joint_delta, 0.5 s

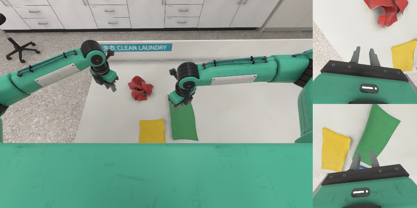R joints 79 37 -100 123 73 -82 53, 428 -104 943, 0 -1 -100, 59 -81 1, 29. L joints 60 49 -70 113 71 -95 31, 519 234 960, 0 0 -100, -48 -88 1, 29. Torso joints 718. Base. Head 0 60. Camera 122 6 1492, 50 0 -87, 0 -100 0

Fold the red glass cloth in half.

R500497500499500499502500 L499502500500500502498500 B500511500 E500499
